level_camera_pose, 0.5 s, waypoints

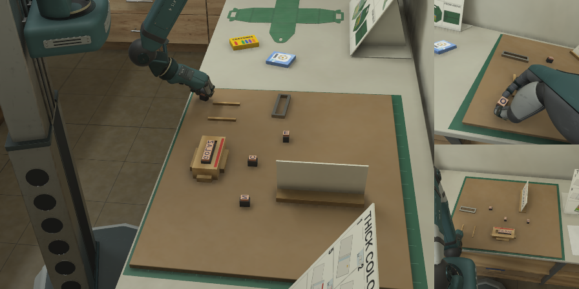R -96 923 1507, 20 87 45, 92 0 -40, 10, tips 16 30 124, 16 67 125, 7 43 72. Base. Camera 960, -4 59 80, 100 6 0
R476731627520587545592500460010t500500500i500500500m500500500 B500500500

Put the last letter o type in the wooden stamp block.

R476731627499599514600500503009t500502500i500498500
